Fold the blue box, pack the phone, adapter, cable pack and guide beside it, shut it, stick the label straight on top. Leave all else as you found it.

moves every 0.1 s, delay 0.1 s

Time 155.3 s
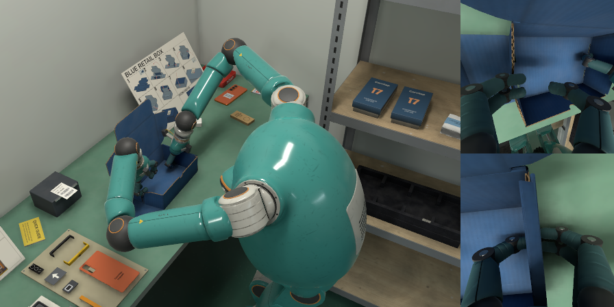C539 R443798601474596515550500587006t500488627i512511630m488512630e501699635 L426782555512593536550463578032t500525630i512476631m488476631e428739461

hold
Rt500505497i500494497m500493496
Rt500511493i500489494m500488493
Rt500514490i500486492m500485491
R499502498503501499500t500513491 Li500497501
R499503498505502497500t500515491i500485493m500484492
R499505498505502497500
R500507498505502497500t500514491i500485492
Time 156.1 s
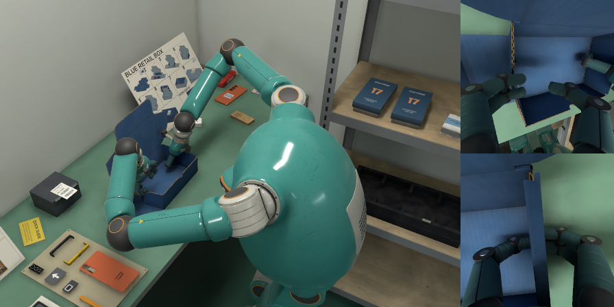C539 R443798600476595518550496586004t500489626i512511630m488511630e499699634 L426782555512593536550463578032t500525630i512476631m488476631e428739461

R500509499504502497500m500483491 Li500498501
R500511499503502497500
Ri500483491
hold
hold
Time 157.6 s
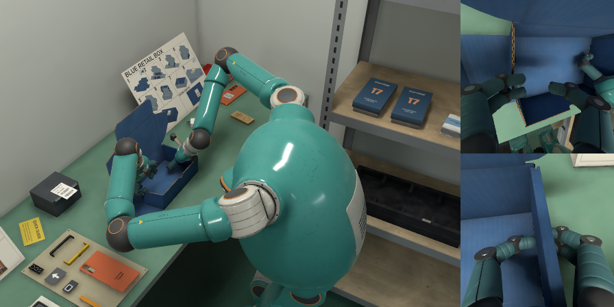C539 R442797600451577540555492583005t500490627i512512633m488513629e495706632 L426782555512593536550463578032t500525630i512476631m488476631e427739461

hold
hold
R500504500499497504500t500501500i500495497m500496500
R500501500498497503500t500500501i500499500m500499500 Lm500497502
R500501500498497503500t500498500i500501500m500501500
Rt500497500i500503500m500502500 Li500498502
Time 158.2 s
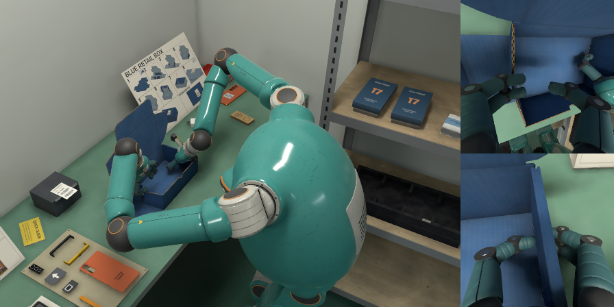C539 R442797600451577540555492583006t500490627i512513633m488513630e495706632 L426782555512593536550463578032t500525630i512476631m488477631e427739461

Rt500496500i500503499m500503500
Rt500497500 Lm500497501
hold
hold
Rt500499500 Li500498501
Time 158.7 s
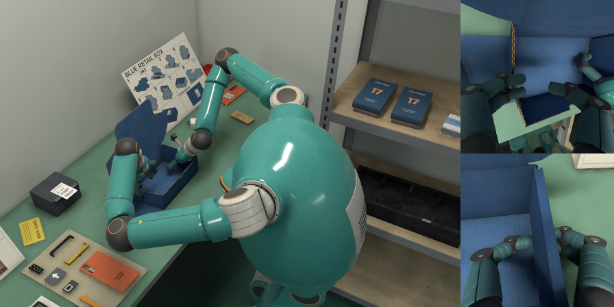C539 R442797600449577538554494584014t500486627i512517633m488517630e496706632 L426782555512593536550463578032t500525630i512476631m488476631e427739461

hold
R501502502499499500500
R502502503497498496500 Lm500498501
R502501503495496492500m500499500
R501500503494497489500m500499500e505483501
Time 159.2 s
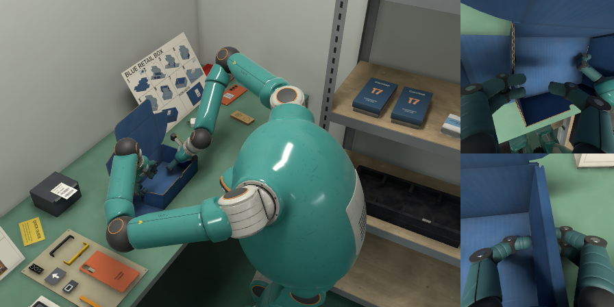C539 R442797600451579536552494585016t500484628i512517633m488517629e496705633 L426782555512593536550463578032t500525630i512477631m488476631e427739461

R501500502494500487500t500501500i500494496
R500500501494500488500t500509496i500488493m500493497
R500500500494500490500t500515492i500483490m500488494
R500499500496500494500t500516490i500484491m500487493 Li500497502m500499501
Rt500513493i500485493m500489495
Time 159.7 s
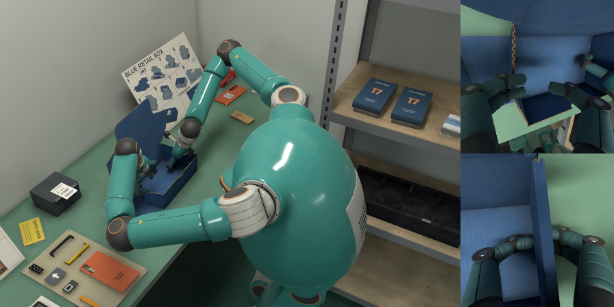C539 R443798601468591527550492586006t500490626i512512629m488513628e497698632 L426782555512593536550463578032t500525630i512477630m488475631e428739461

Rm500489495
Rm500488495 Li500496502
R499501499t500514491i500483491m500487493
hold
hold
R499503499 Lm500500501
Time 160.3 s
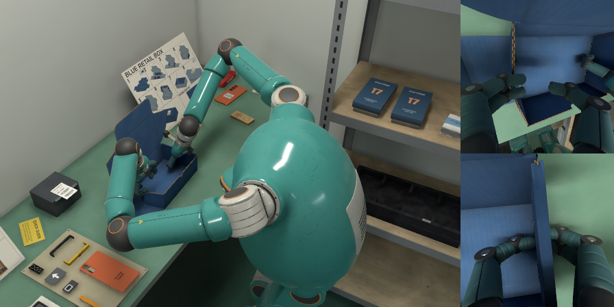C539 R443797601469592525549492587004t500490627i512512631m488512629e498698633 L426782555512593536550463578032t500525630i512476630m488475631e428739461

R499505500502501499500 Lm500500501
R500506500 Lm500499500
R500509500 Lm500499500
R500511500
R500512500 Lm500500499
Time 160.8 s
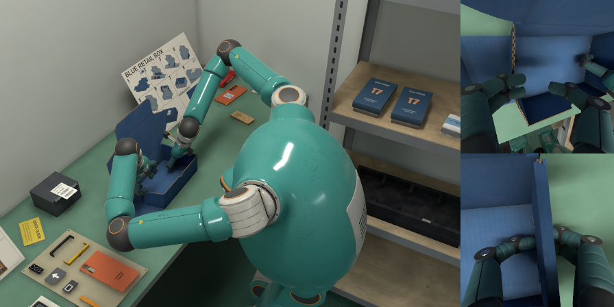C539 R443798601469591527549491587005t500491626i512512630m488513629e497698632 L426782555512593536550463578032t500525630i512476631m488476631e428739461

R500512500 Lm500500499
Lm500501500
R501512500 Lm500500501
Li500496502
hold
Lm500499501
R501511500 L499504502
R501509500500500499500 L500504505
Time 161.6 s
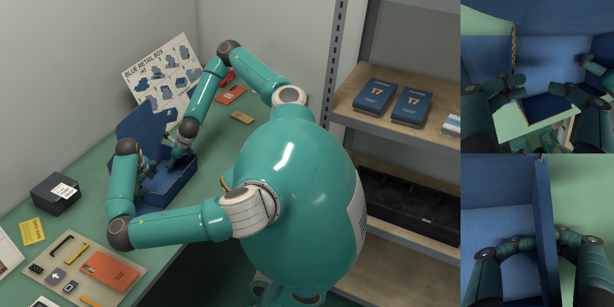C539 R443798601469591527549491586005t500491625i512513630m488513628e497699632 L427782555512593536551463578031t500525630i512476631m488477630e428739461

R501507500 L502502508t500504500i500492502m500494501
R501504500501501500500 L503495508t500510503i500481507m500484507
R500502500501501501500 L503486505500499498500t500514511i500473516m500475517
R500501500501500501500 L503483502500497495500t500526516i500466514m500473515
R500501500501500501500 L503486501499494492500t500526512i500472508m500473509
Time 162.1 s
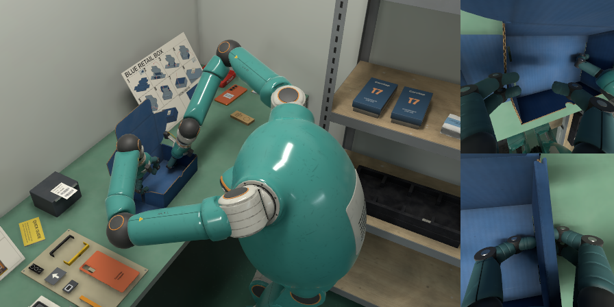C539 R443798601469591528550491586005t500491626i512512630m488513628e497699632 L428779557513593535550463579054t500533633i512461638m488463638e427738463

R500501500 L504489500498491490500t500528506i500483502m500480502
L506489500498490489500t500524501i500486500m500481500
L507489502498490488500t500518500
L507490503498490488500m500492499
L507492504498490488500m500497500
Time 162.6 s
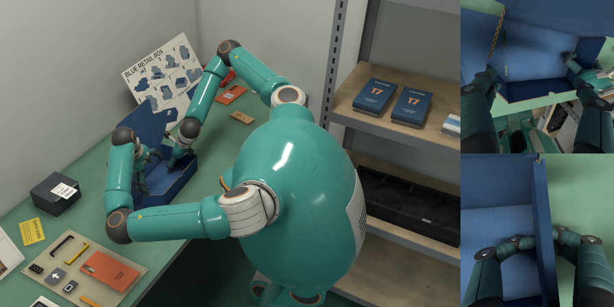C539 R443798601467590528549491587004t500490627i512512631m488512629e497699632 L431772557524590536529458586126t500572646i512427646m488429647e427736465

L506494505498490488500
L505496505497490488500
L504498505497490489500
L503498505498490489500
L504499506498490488500
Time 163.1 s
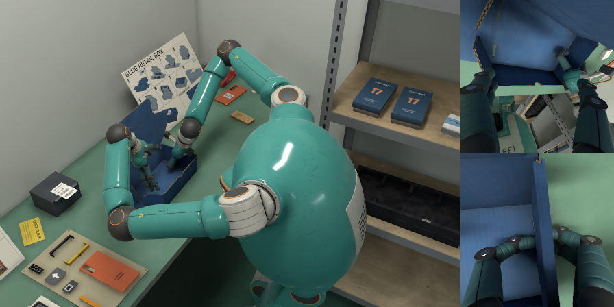C539 R443798601467590528549491587004t500490627i512512631m488512629e497699632 L435768560537585537502459591126t500575646i512426646m488426647e428736468

L504499507498490488500
L505499507498490488500
L505499508498490489500
L505499509498490489500
L505499509498490488500
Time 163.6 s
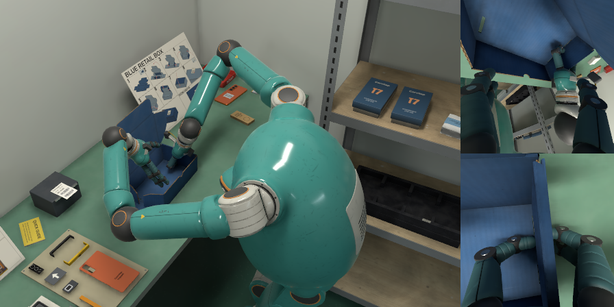C539 R443798601467590528549491587004t500490627i512512631m488512629e497699632 L437767564547578542476465591126t500575646i512426646m488426647e429739470

Rt500515489m500488494 L505499508498490488500
L505500508497490489500
L505499509497490489500
L505499509498490488500
L505499508498490488500
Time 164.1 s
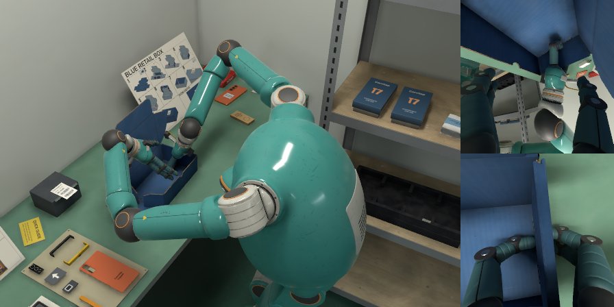C539 R443798601467590528549491586004t500490627i512512631m488512629e497699632 L440766569554569548453478585126t500575646i512426646m488426647e431742472

L505500507498490488500
L505501508498490489500
L505501507498490489500
L506501508498491489500
L508504511498492490500
